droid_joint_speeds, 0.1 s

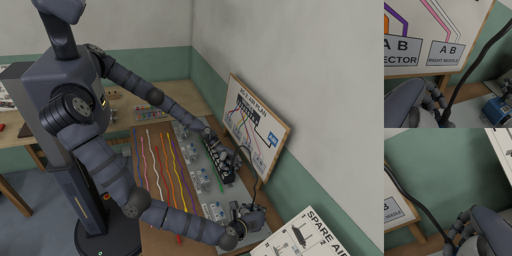R joints 30 29 4 42 98 -50 -23, 665 -388 91, 34 80 -49, 94 -34 9, 0, tips 19 37 105, 18 57 108, 7 45 63, -10 44 55, -22 42 50. L joints 56 -11 -80 26 132 -13 -11, 649 -209 89, -9 -82 -57, -99 12 -3, 12, tips 18 -28 106, 18 -66 107, 6 -44 74, -10 -41 65, -21 -39 62. Torso joints 787. Base. Camera 304 -762 843, 19 75 -63, 98 -21 4

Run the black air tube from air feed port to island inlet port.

[0.00, 0.00, 0.00, 0.01, 0.00, 0.01, 0.01, 1.00, 0.000, 0.000, 0.000, 0.000, 0.000, 0.000, 0.000, 0.000, 0.000, 0.000, 0.000, 0.000, 0.000, 0.000, 0.000, 0.00, 0.00, 0.01, 0.00, 0.00, 0.00, -0.01, 0.87, 0.000, 0.000, 0.000, 0.000, 0.000, 0.000, 0.000, 0.000, 0.000, 0.000, 0.000, 0.000, 0.001, -0.001, 0.010, 0.000, 0.000, 0.000, 0.00]
